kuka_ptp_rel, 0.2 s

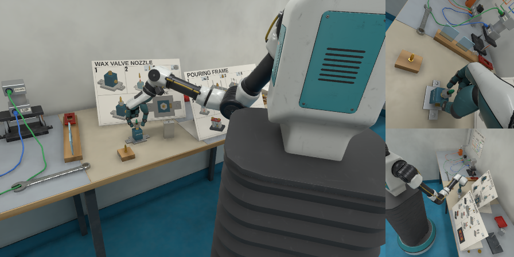R joints 21 22 86 39 -74 -28, 533 -327 897, -1 0 -100, 89 45 -1, 16, tips 15 25 124, 16 69 126, 7 44 66, -10 41 58, -22 41 53. Torso joints 436. Base. Camera 130 533 1382, 17 -87 -47, -97 -22 5

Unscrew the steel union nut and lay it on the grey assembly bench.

PTP_REL {A1 -2.43, A2 -5.89, A3 2.79, A4 -20.11, A5 2.44, A6 23.52}
GRIP(16.9)
SET_middle({middle_x -1.0, middle_y 0.0, middle_z 3.5})
SET_ring({ring_x 0.1, ring_y -0.5, ring_z 3.4})
SET_little({little_x 0.7, little_y -1.1, little_z 3.3})
